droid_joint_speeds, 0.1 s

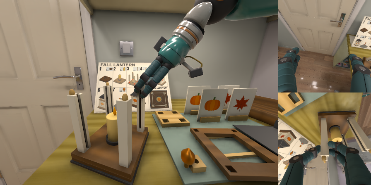R joints 92 61 -71 114 -85 51 89, 460 -11 159, 16 59 -79, -96 28 1, 16, tips 0 -17 145, 12 16 147, -12 16 146. L joints -7 71 73 138 -98 100 -53, 318 472 316, 75 15 -64, 21 -98 1, 126, tips 0 75 145, 12 -74 147, -12 -74 147. Torso joints 466. Base. Head 0 14. Camera 200 0 215, 97 0 -24, 0 -100 0

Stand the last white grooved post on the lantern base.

[0.02, 0.00, 0.01, 0.00, 0.02, 0.02, 0.00, 0.85, 0.000, -0.010, 0.001, 0.000, 0.021, 0.000, 0.000, 0.021, 0.000, 0.00, 0.00, 0.00, 0.00, 0.00, 0.00, 0.00, 0.00, 0.000, 0.000, 0.000, 0.000, 0.000, 0.000, 0.000, 0.000, 0.000, 0.000, 0.000, 0.000, 0.00, 0.00, 0.00]
